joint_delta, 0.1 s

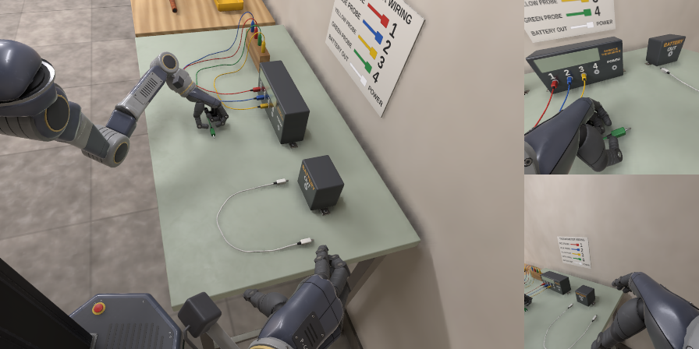R joints 30 59 -25 95 76 -87 22, 520 -84 349, -8 69 -72, 89 38 27, 96, tips 15 -12 123, 21 106 124, 4 106 125, -13 107 122, -28 104 102. L joints 79 35 -14 65 54 -92 -37, 367 550 11, 12 -47 -87, -97 -25 0, 10, tips 17 -29 106, 17 -65 108, 6 -43 74, -10 -40 66, -21 -39 59. Torso joints 614. Base. Camera 446 -270 800, 7 63 -78, 100 -3 7

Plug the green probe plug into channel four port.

L502484493499500516490496t500498500i500505500m500500499r500500500l500500500 B500500500
